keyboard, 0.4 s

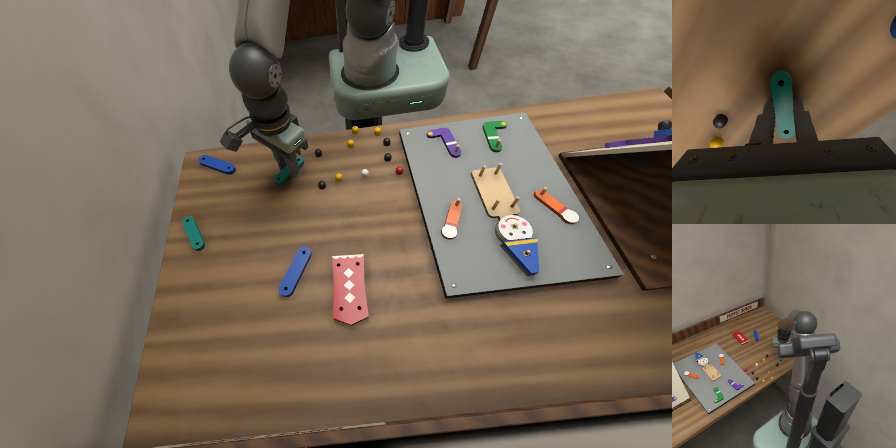R -148 499 440, 0 100 0, -77 0 63, 21. Camera 517, -8 86 51, 100 9 0

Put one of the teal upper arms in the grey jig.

> d32 r47 s12 e6 x21
